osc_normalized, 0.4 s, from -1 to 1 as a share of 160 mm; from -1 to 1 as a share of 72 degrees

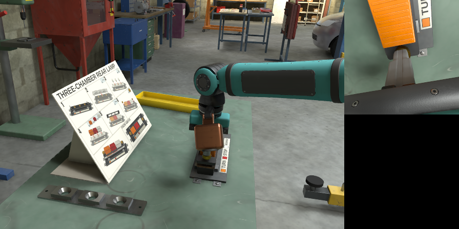R 340 -392 86, 0 -1 -100, -93 37 -1, 0. Camera 604 386 546, -18 -90 -39, -98 18 3

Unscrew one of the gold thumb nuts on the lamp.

[-0.001, 0.003, 0.001, -0.004, -0.002, 0.423, 1.00]
